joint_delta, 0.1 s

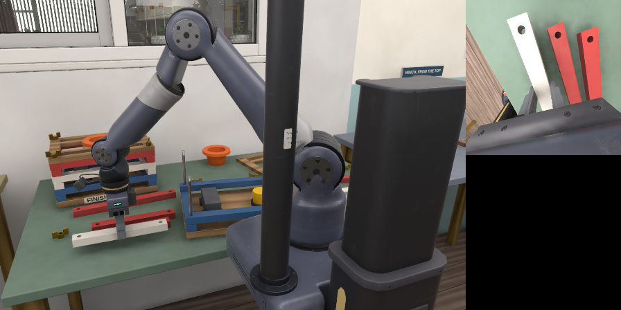R joints -59 50 85 0 45 149, 305 408 46, 0 0 -100, 100 -1 0, 27. Torso joints 499. Base. Camera -546 417 549, 88 -33 -34, -35 -94 0

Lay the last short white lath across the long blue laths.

R506430501500569469473 B500500500
